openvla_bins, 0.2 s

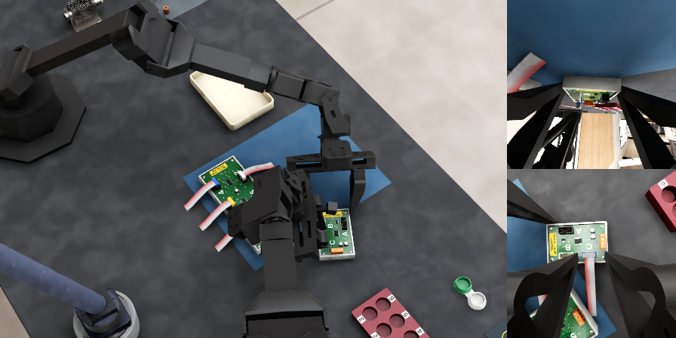R 112 112 1407, 42 45 79, 8 85 -52, 32. L 136 77 1461, 6 98 21, 100 -7 2, 59. Camera 1293, -3 -54 -84

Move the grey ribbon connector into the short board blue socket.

128 125 105 129 128 128 123 128 128 128 127 128 128 191
